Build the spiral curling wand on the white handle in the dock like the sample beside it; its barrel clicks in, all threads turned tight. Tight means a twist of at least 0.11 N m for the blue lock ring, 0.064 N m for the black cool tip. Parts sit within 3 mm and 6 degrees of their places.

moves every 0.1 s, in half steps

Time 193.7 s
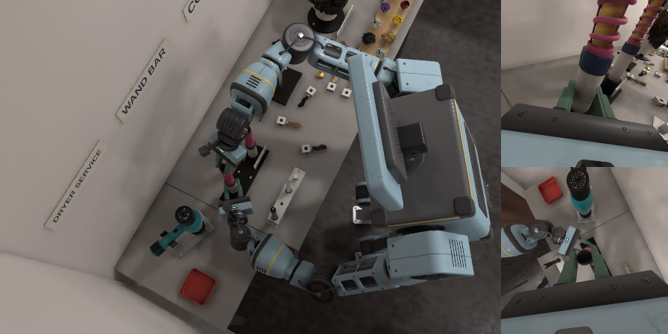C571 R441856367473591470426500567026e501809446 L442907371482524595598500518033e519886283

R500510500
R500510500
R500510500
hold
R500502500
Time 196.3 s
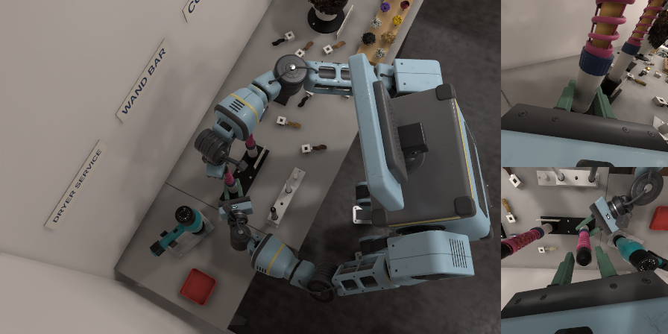C571 R441860367500600500488500401040e495813422 L442907371482524595598500518033e519886283

R500500500497396500500e501498501
R499498501499396501500
R500498500499396501500
R501500501499416501500
R500500500499456501500
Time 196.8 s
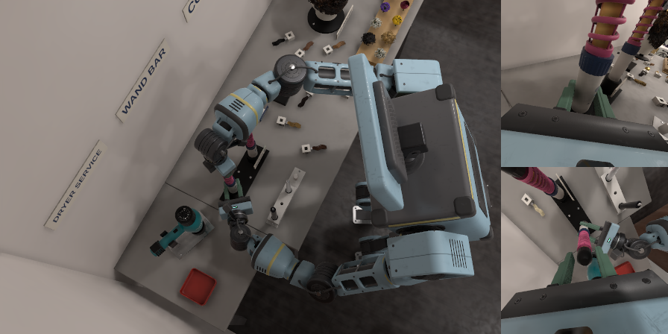C571 R441860368500600500567500426040e495814423 L442907371482524595598500518033e519886283

hold
R501500499
hold
R500500500500500500476
hold
hold
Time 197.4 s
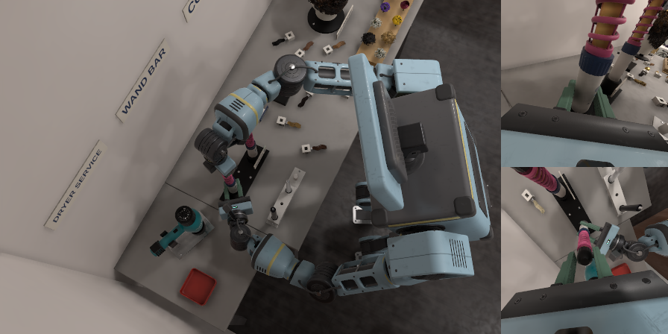C571 R441860367500600500569500427026e495814423 L442907371482524595598500518033e519886283

hold
hold
hold
R500500500500522500500
R500502500501566499500
R501504501501598499500
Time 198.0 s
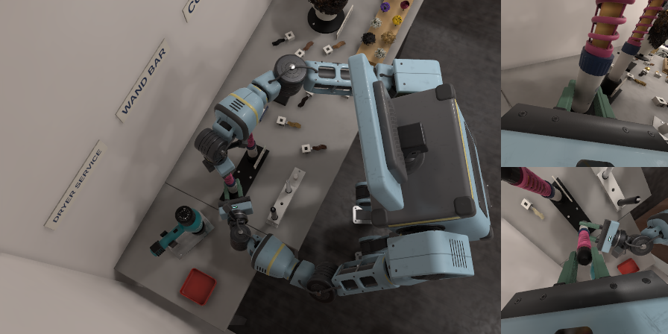C571 R441860367500600500551500414026e495814423 L442907371482524595598500518033e519886283

R501506501501610499500
R501506501501612499500
R501506499503612497500
R501506499503612497500
R501506499501612499500e501490499
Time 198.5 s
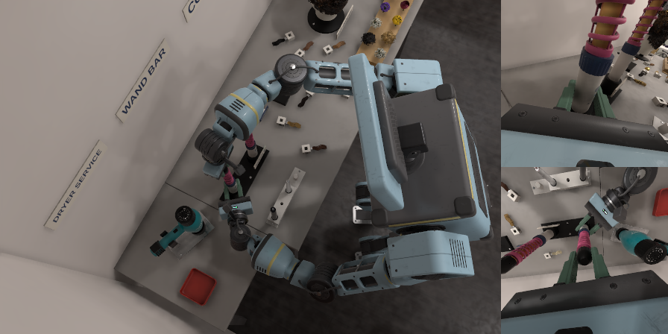C571 R441860367499600500452500412026e495812423 L442907371482524595598500518033e519886283

R501506501500612497500
R501506501500612497500
R500506500501612499500
R500506500503612497500
R500506500503612497500
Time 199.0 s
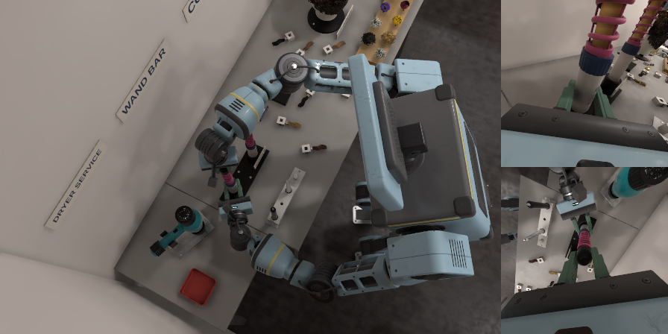C571 R441860368499600500400499497026e496810422 L442907371482524595598500518033e519886283

R503506500503612497500
R503506500501612499500
R501506501500612497500e501488496
R500506500501612496500
R501506499501612496500
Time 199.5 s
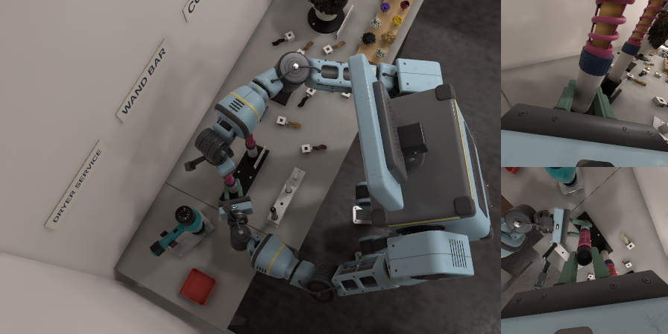C571 R441860368499600500448500585026e497807422 L442907371482524595598500518033e519886283

R501506499503612497500
R501506499501612499500
R501506499501612499500
R501506499500612497500
R501506499500612497500
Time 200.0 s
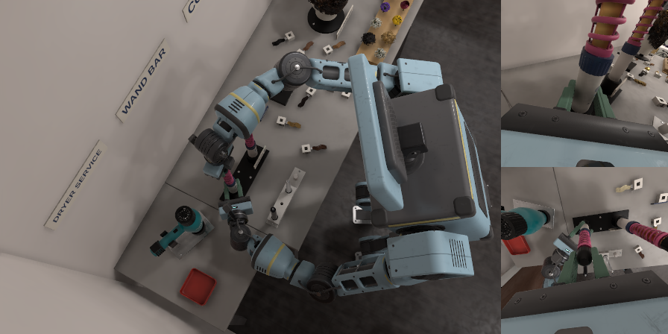C571 R441860368499600500547500588026e497805421 L442907371482524595598500518033e519886283

R501506499500612497500
R501506499503612497500
R501506499503612497500e506486491
R501506499501612499500
R503506500500612497500
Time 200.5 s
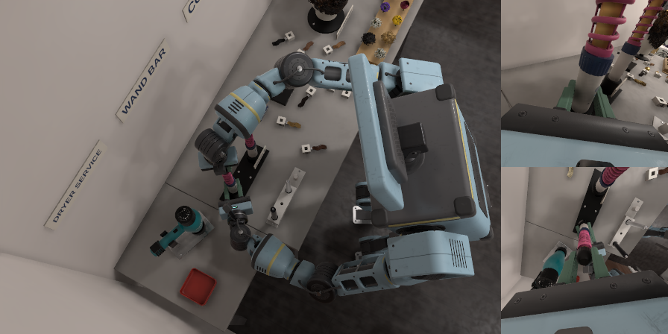C571 R441860368499600500600501503026e499801420 L442907371482524595598500518033e519886283

R503506500500590497500
R503506500500546497500
R503506500500514497500
hold
hold
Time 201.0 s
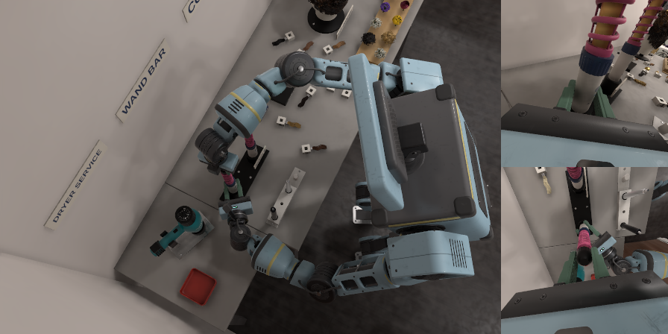C571 R441860368499600500592501462026e499800420 L442907371482524595598500518033e519886283

R501506499500498497510
hold
hold
hold
R503500500500478500500
